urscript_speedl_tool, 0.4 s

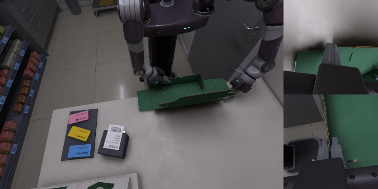R 97 696 483, 71 70 8, 12 -1 -99, 7. L 409 714 368, -50 80 -33, -82 -56 -10, 0. Base. Camera 1605, -8 87 50, 100 9 0

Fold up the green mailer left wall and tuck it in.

speedl(in_tool([-0.002, 0.001, -0.001, 0.00, 0.00, 0.00]), a=5) # right
rq_move(255) # right
speedl(in_tool([0.061, 0.079, 0.085, -0.08, 0.01, -0.03]), a=5) # left
rq_move(254) # left
set_base([0.000, 0.000, 0.000])
